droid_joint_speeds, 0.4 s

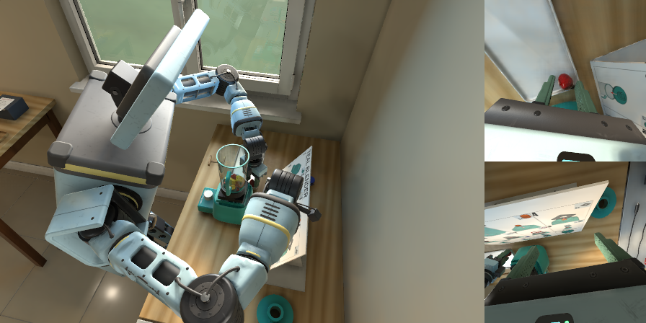R joints 127 44 -98 108 -78 89 -105, 470 -199 250, 1 1 -100, -20 -98 -1, 108. L joints 106 37 -110 109 78 -70 -65, 434 162 30, 0 1 -100, 65 -76 0, 39. Torso joints 449. Base. Camera 337 -618 1005, 4 68 -74, 100 -5 1

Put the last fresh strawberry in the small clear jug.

[0.00, 0.00, 0.00, 0.00, 0.00, 0.00, 0.00, 0.02, -0.01, 0.00, 0.00, -0.01, 0.00, 0.00, 0.00, 0.67, 0.000, 0.000, 0.000, 0.000]
